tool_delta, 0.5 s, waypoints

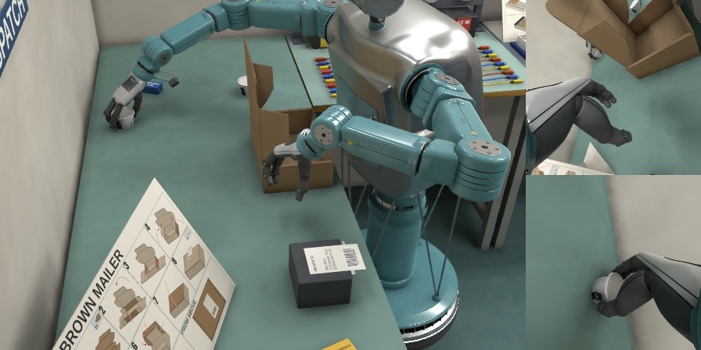R -414 965 1607, -25 94 24, -69 0 -72, 60, tips 16 14 124, 21 96 127, 4 83 125. L 43 851 1114, -13 98 -11, 67 1 -74, 64, tips 15 -7 124, 21 -86 125, 4 -87 125. Base. Camera 1753, -1 59 81, 100 1 0

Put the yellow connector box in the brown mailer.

R481500449500501500485t499510499i500496501m500491499 L500500500500500500499t500500500i500500500m500500500 B499500500
